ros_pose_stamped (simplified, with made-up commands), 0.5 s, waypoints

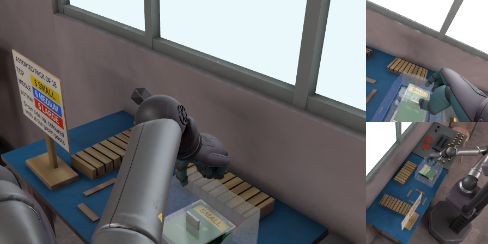R 437 21 204, 1 27 -96, 99 10 4, 21, tips 15 22 124, 15 72 125, 6 43 74, -10 40 66, -21 39 60. Base. Camera 70 -586 707, 43 77 -48, 87 -49 1
pose: {position: {x: 0.4372, y: 0.0207, z: 0.2037}, orientation: {x: -0.661, y: -0.737, z: -0.106, w: 0.089}}
gripper: {position: 0.0206}
thumb: {thumb_x: 0.0154, thumb_y: 0.0220, thumb_z: 0.1243}
index: {index_x: 0.0150, index_y: 0.0723, index_z: 0.1254}
middle: {middle_x: 0.0062, middle_y: 0.0430, middle_z: 0.0743}
ring: {ring_x: -0.0097, ring_y: 0.0402, ring_z: 0.0655}
little: {little_x: -0.0213, little_y: 0.0387, little_z: 0.0595}
base: {forward: 0.0000, left: 0.0000, turn_left: 0.000}

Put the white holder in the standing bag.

pose: {position: {x: 0.4366, y: 0.0221, z: 0.2504}, orientation: {x: -0.660, y: -0.738, z: -0.106, w: 0.091}}
gripper: {position: 0.0205}
thumb: {thumb_x: 0.0155, thumb_y: 0.0221, thumb_z: 0.1243}
index: {index_x: 0.0149, index_y: 0.0719, index_z: 0.1253}
middle: {middle_x: 0.0058, middle_y: 0.0431, middle_z: 0.0744}
ring: {ring_x: -0.0097, ring_y: 0.0402, ring_z: 0.0651}
little: {little_x: -0.0211, little_y: 0.0387, little_z: 0.0595}
base: {forward: 0.0000, left: -0.0001, turn_left: 0.000}
